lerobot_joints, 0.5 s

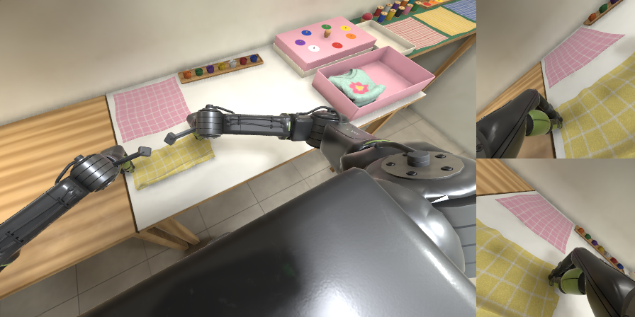R joints 45 31 -67 106 16 -78 66, 503 -93 16, 7 1 -100, 100 1 7, 0, tips 14 45 125, 21 51 126, 4 47 126, -13 47 122, -28 49 110. L joints 50 42 -75 111 20 -76 74, 489 150 16, 6 1 -100, -100 -6 -6, 0, tips 13 -43 125, 19 -50 125, 4 -47 126, -13 -47 121, -28 -49 110. Torso joints 397. Base. Head -27 60. Camera 80 -30 569, 44 -23 -87, -46 -89 0
{"right_j1.pos": 45.4, "right_j2.pos": 31.3, "right_j3.pos": -67.1, "right_j4.pos": 106.0, "right_j5.pos": 16.2, "right_j6.pos": -78.2, "right_j7.pos": 66.4, "right_grip.pos": 0, "right_thumb_x.pos": 14.2, "right_thumb_y.pos": 44.7, "right_thumb_z.pos": 124.8, "right_index_x.pos": 21.1, "right_index_y.pos": 51.3, "right_index_z.pos": 125.9, "right_middle_x.pos": 4.0, "right_middle_y.pos": 47.3, "right_middle_z.pos": 125.8, "right_ring_x.pos": -12.6, "right_ring_y.pos": 46.8, "right_ring_z.pos": 121.7, "right_little_x.pos": -28.0, "right_little_y.pos": 49.2, "right_little_z.pos": 109.5, "left_j1.pos": 50.4, "left_j2.pos": 41.7, "left_j3.pos": -74.6, "left_j4.pos": 111.3, "left_j5.pos": 19.8, "left_j6.pos": -76.2, "left_j7.pos": 74.1, "left_grip.pos": 0, "left_thumb_x.pos": 13.4, "left_thumb_y.pos": -42.6, "left_thumb_z.pos": 125.4, "left_index_x.pos": 19.4, "left_index_y.pos": -49.6, "left_index_z.pos": 125.2, "left_middle_x.pos": 4.1, "left_middle_y.pos": -47.4, "left_middle_z.pos": 125.6, "left_ring_x.pos": -12.8, "left_ring_y.pos": -46.9, "left_ring_z.pos": 121.4, "left_little_x.pos": -27.5, "left_little_y.pos": -48.9, "left_little_z.pos": 109.6, "t1.pos": 397.1, "forward.pos": 0.0, "left.pos": 0.0, "turn_left.pos": 0.0, "pan.pos": -27.4, "tilt.pos": 60.3}

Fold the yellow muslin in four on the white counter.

{"right_j1.pos": 47.3, "right_j2.pos": 30.1, "right_j3.pos": -65.8, "right_j4.pos": 103.3, "right_j5.pos": 20.4, "right_j6.pos": -79.3, "right_j7.pos": 64.2, "right_grip.pos": 9, "right_thumb_x.pos": 14.8, "right_thumb_y.pos": 36.7, "right_thumb_z.pos": 123.7, "right_index_x.pos": 20.8, "right_index_y.pos": 55.7, "right_index_z.pos": 125.7, "right_middle_x.pos": 3.8, "right_middle_y.pos": 56.8, "right_middle_z.pos": 124.9, "right_ring_x.pos": -12.6, "right_ring_y.pos": 57.0, "right_ring_z.pos": 121.6, "right_little_x.pos": -27.9, "right_little_y.pos": 59.1, "right_little_z.pos": 109.5, "left_j1.pos": 52.2, "left_j2.pos": 40.9, "left_j3.pos": -73.5, "left_j4.pos": 109.0, "left_j5.pos": 24.4, "left_j6.pos": -76.6, "left_j7.pos": 71.4, "left_grip.pos": 8, "left_thumb_x.pos": 15.4, "left_thumb_y.pos": -37.5, "left_thumb_z.pos": 124.8, "left_index_x.pos": 21.1, "left_index_y.pos": -57.2, "left_index_z.pos": 126.4, "left_middle_x.pos": 4.0, "left_middle_y.pos": -56.5, "left_middle_z.pos": 125.8, "left_ring_x.pos": -12.7, "left_ring_y.pos": -56.7, "left_ring_z.pos": 121.2, "left_little_x.pos": -27.9, "left_little_y.pos": -58.7, "left_little_z.pos": 109.5, "t1.pos": 397.1, "forward.pos": -0.1, "left.pos": 0.2, "turn_left.pos": 0.0, "pan.pos": -27.4, "tilt.pos": 60.3}
